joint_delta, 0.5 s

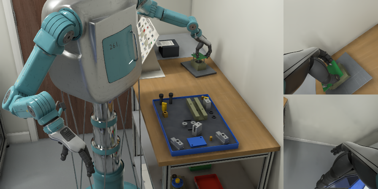R joints -22 29 46 124 53 -83 -15, 287 -482 1093, 0 0 -100, 100 0 0, 96, tips 15 -12 123, 21 106 124, 4 106 125. L joints -39 53 34 66 57 -40 18, 159 740 949, -10 -9 -99, -58 -81 13, 45, tips 16 -17 124, 24 -78 125, 7 -78 125. Torso joints 513. Base. Camera 949 -1106 1888, -47 71 -52, 84 55 -1

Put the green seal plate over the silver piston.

R500500501499501500499500 L503500495498499498501481t502487498i499507499m500508498
